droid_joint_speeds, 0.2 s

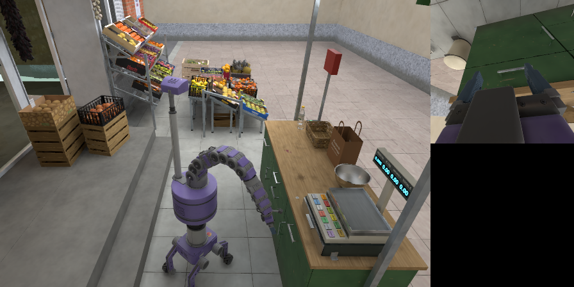R joints 85 16 3 23 27 8 116, 121 -610 195, 24 -29 -93, 76 65 0, 94. Torso joints 108. Base. Camera -1038 -1128 1589, 64 56 -53, 66 -75 0

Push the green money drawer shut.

done
